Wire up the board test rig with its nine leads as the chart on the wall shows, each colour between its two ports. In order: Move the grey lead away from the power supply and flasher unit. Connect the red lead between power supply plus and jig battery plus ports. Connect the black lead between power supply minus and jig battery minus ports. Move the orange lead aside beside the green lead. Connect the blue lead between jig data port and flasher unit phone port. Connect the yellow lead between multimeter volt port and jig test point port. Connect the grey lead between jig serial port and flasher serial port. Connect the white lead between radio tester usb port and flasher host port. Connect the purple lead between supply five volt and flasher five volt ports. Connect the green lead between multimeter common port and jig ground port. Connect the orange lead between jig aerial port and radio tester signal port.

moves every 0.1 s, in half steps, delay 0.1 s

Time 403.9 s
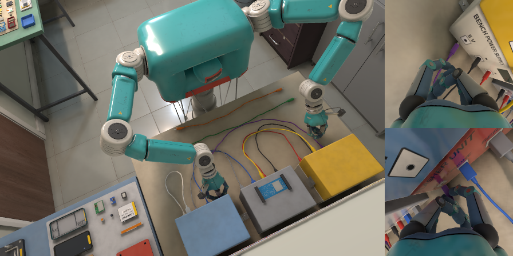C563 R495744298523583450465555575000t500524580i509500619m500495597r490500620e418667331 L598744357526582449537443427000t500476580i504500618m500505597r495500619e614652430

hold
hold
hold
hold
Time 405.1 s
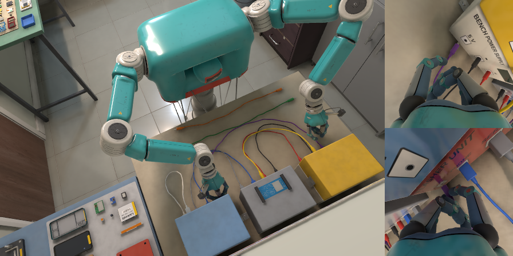C563 R494744298523583450465555576000t500524580i509500619m500495597r490500620e418667331 L598744357526582449537443427000t500476579i513500623m500505597r487500623e614652429

hold
hold
R501498496
R503498496500504500500
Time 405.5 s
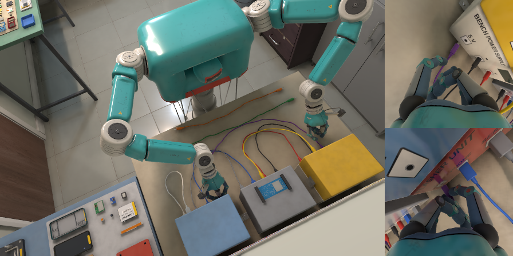C563 R495744298523583450465555576000t500524579i509500619m500495597r490500620e418667331 L598745357526582449537443427000t500476580i513500623m500505597r487500623e614652429

R503498496500506500500
R501498496498498500500
R497498493498490500500
R499498494500498500500
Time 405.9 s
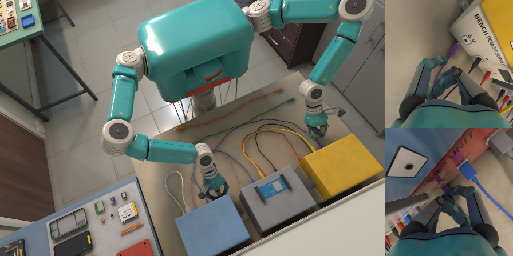C563 R495744298523584450465555576000t500524580i509500619m500495597r490500620e419668331 L598745357526582449537443427000t500476580i513500623m500505597r487500623e614652429

R505496497500508500500
R505496497498504500500
R499496496498494500500
R496496497
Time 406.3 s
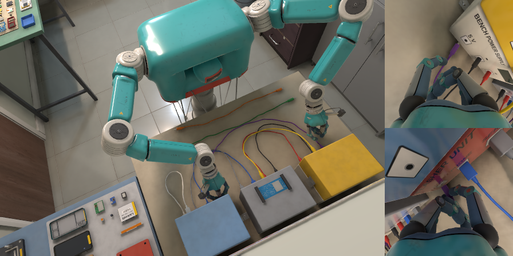C563 R495745298522584450465555576000t500524580i509500619m500495597r490500620e419668331 L598745357526582449537443427000t500476580i513500623m500505597r487500623e614652429

R498498500500500500500
hold
R502498500500502500500
hold
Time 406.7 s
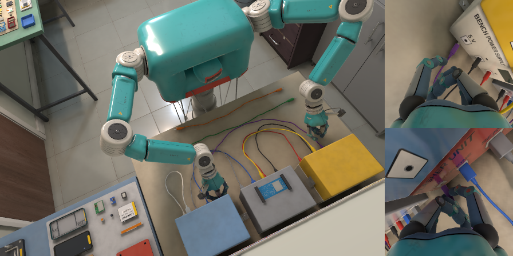C563 R494744298523584450464555575000t500524580i509500619m500495597r490500620e418668331 L598745357526582449537443427000t500476580i513500623m500505597r487500623e614652429

R500496500
hold
R500498500496500497500
R500500500492500497500
